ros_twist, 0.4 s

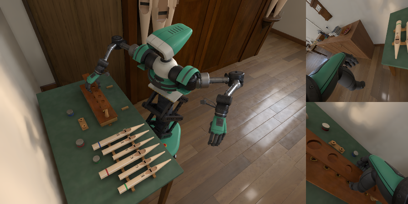R 453 -351 168, -1 -2 -100, 98 -21 0, 51, tips 16 12 124, 21 78 126, 4 78 126, -12 77 122, -28 73 109. L 303 537 282, 0 -1 -100, -87 -49 0, 62, tips 15 -9 125, 21 -85 126, 4 -86 125, -12 -86 122, -26 -84 111. Base. Camera 964 640 1093, -56 -44 -70, -67 74 6

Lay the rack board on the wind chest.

right_twist: {linear: {x: -0.001, y: -0.002, z: -0.026}, angular: {x: 0.00, y: 0.00, z: 0.00}}
right_gripper: {position: 0.036}
right_thumb: {thumb_x: 0.000, thumb_y: 0.000, thumb_z: 0.000}
right_index: {index_x: 0.000, index_y: 0.000, index_z: 0.000}
right_middle: {middle_x: 0.000, middle_y: 0.000, middle_z: 0.000}
right_ring: {ring_x: 0.000, ring_y: 0.000, ring_z: 0.000}
right_little: {little_x: 0.000, little_y: 0.000, little_z: 0.000}
left_twist: {linear: {x: 0.000, y: 0.000, z: 0.000}, angular: {x: 0.00, y: 0.00, z: 0.00}}
left_gripper: {position: 0.062}
left_thumb: {thumb_x: 0.000, thumb_y: 0.000, thumb_z: 0.000}
left_index: {index_x: 0.000, index_y: 0.000, index_z: 0.000}
left_middle: {middle_x: 0.000, middle_y: 0.000, middle_z: 0.000}
left_ring: {ring_x: 0.000, ring_y: 0.000, ring_z: 0.000}
left_little: {little_x: 0.000, little_y: 0.000, little_z: 0.000}
cmd_vel: {linear: {x: 0.000, y: 0.000}, angular: {z: 0.000}}
